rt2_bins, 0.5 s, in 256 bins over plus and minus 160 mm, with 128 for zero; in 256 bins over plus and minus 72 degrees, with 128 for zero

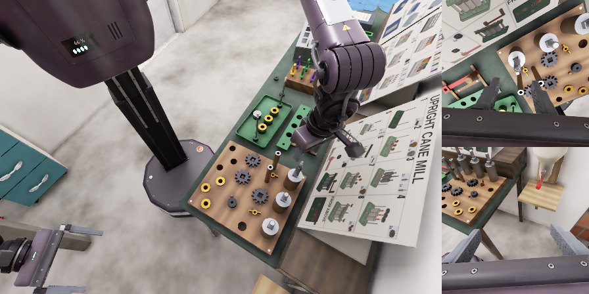R 462 -284 213, 47 67 -57, 82 -57 0, 110. L 540 329 235, -1 0 -100, -13 -99 0, 49. Base. Camera 680 18 766, -47 20 -86, 53 84 -9

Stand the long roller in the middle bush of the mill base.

0 128 128 128 128 128 128 0 130 126 116 128 128 128 141 128 128 128
